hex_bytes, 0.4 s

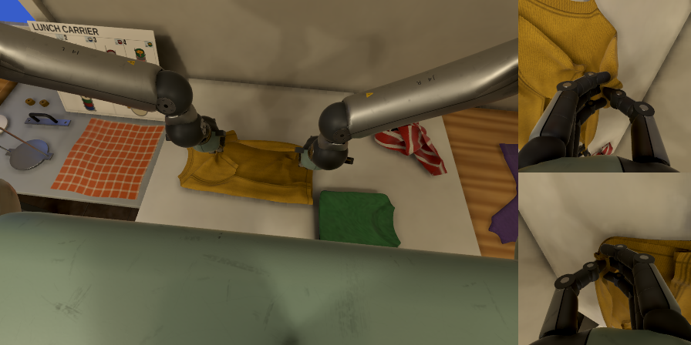R 158 620 363, 4 87 49, -16 49 -86, 0, tips 0 -6 143, 23 3 144, 0 11 147, -23 2 144. L -134 576 392, 5 87 50, -2 -50 87, 0, tips 0 6 143, 23 -1 144, 0 -12 148, -23 -2 144. Base. Head 6 64. Camera 1495, 0 90 43, 100 0 0

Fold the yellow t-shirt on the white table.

8158907EC9847EE801FFF8008008008007F37F78008008008007F47FA83467580267B7C361CFFE800800800800800800800800800800800800800800800800800
